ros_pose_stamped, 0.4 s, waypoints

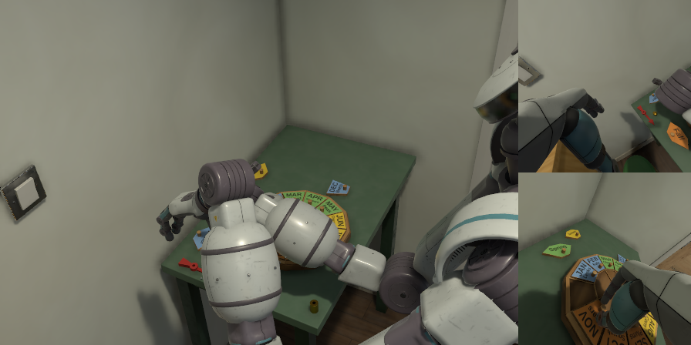R 692 -132 54, -1 0 -100, -10 -99 0, 7, tips 21 38 153, 24 76 155, 9 55 79. L 673 188 315, 0 0 -100, -100 0 0, 119, tips 21 14 152, 30 -130 154, 6 -130 154. Base. Camera 45 871 1205, 43 -66 -62, -86 -50 -8
right_pose: {position: {x: 0.6924, y: -0.1321, z: 0.0540}, orientation: {x: 0.999, y: -0.052, z: -0.006, w: 0.002}}
right_gripper: {position: 0.0071}
right_thumb: {thumb_x: 0.0214, thumb_y: 0.0381, thumb_z: 0.1531}
right_index: {index_x: 0.0241, index_y: 0.0761, index_z: 0.1552}
right_middle: {middle_x: 0.0090, middle_y: 0.0551, middle_z: 0.0795}
left_pose: {position: {x: 0.6732, y: 0.1883, z: 0.3150}, orientation: {x: 0.707, y: -0.707, z: 0.000, w: 0.000}}
left_gripper: {position: 0.1190}
left_thumb: {thumb_x: 0.0214, thumb_y: 0.0135, thumb_z: 0.1519}
left_index: {index_x: 0.0299, index_y: -0.1296, index_z: 0.1536}
left_middle: {middle_x: 0.0058, middle_y: -0.1301, middle_z: 0.1545}
base: {forward: 0.0000, left: 0.0000, turn_left: 0.000}

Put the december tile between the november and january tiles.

right_pose: {position: {x: 0.6925, y: -0.1321, z: 0.0599}, orientation: {x: 0.999, y: -0.052, z: -0.006, w: 0.001}}
right_gripper: {position: 0.0099}
right_thumb: {thumb_x: 0.0214, thumb_y: 0.0361, thumb_z: 0.1531}
right_index: {index_x: 0.0234, index_y: 0.0793, index_z: 0.1552}
right_middle: {middle_x: 0.0090, middle_y: 0.0551, middle_z: 0.0889}
left_pose: {position: {x: 0.6736, y: 0.1882, z: 0.3148}, orientation: {x: 0.707, y: -0.707, z: 0.000, w: 0.000}}
base: {forward: 0.0000, left: 0.0001, turn_left: 0.000}
